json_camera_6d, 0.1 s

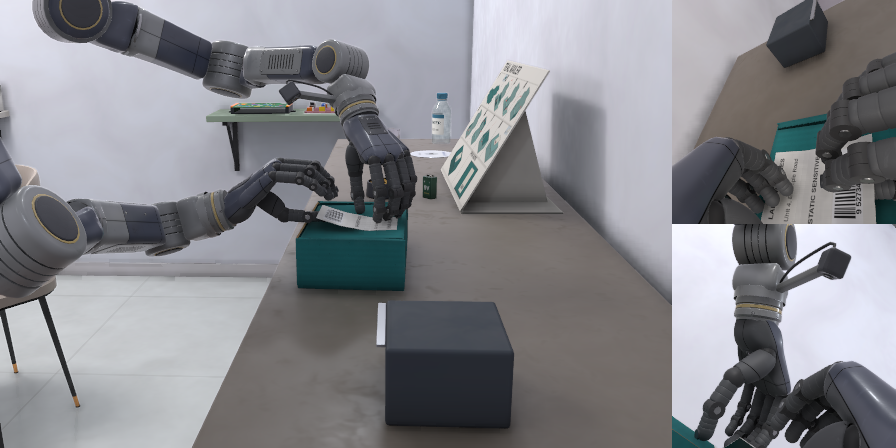R -16 -32 1043, 94 33 4, 33 -92 -23, 24, tips 15 26 124, 21 65 125, 4 64 125, -12 62 121, -28 67 110. L 51 -22 1069, 2 97 24, -47 -20 86, 45, tips 15 -16 124, 21 -77 125, 4 -76 125, -13 -78 122, -28 -79 109. Base. Camera 342, -1 -97 -26
{"right": {"position": [-0.016, -0.032, 1.043], "rotation": [0.034, -0.227, 0.973, 0.329, -0.917, -0.225], "gripper": 0.024, "thumb": [0.015, 0.026, 0.124], "index": [0.021, 0.065, 0.125], "middle": [0.004, 0.064, 0.125], "ring": [-0.012, 0.062, 0.121], "little": [-0.028, 0.067, 0.110]}, "left": {"position": [0.051, -0.022, 1.069], "rotation": [-0.883, 0.125, -0.452, -0.468, -0.200, 0.861], "gripper": 0.045, "thumb": [0.015, -0.016, 0.124], "index": [0.021, -0.077, 0.125], "middle": [0.004, -0.076, 0.125], "ring": [-0.013, -0.078, 0.122], "little": [-0.028, -0.079, 0.109]}, "base": [0.000, 0.000, 0.000]}

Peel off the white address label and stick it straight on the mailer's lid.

{"right": {"position": [-0.013, -0.035, 1.042], "rotation": [0.034, -0.228, 0.973, 0.330, -0.916, -0.226], "gripper": 0.044, "thumb": [0.014, 0.012, 0.123], "index": [0.021, 0.071, 0.125], "middle": [0.004, 0.071, 0.125], "ring": [-0.013, 0.072, 0.122], "little": [-0.028, 0.074, 0.109]}, "left": {"position": [0.050, -0.012, 1.074], "rotation": [-0.883, 0.120, -0.453, -0.469, -0.224, 0.855], "gripper": 0.047, "thumb": [0.014, -0.016, 0.124], "index": [0.021, -0.076, 0.125], "middle": [0.004, -0.082, 0.127], "ring": [-0.013, -0.078, 0.122], "little": [-0.028, -0.079, 0.109]}, "base": [0.000, 0.000, 0.000]}
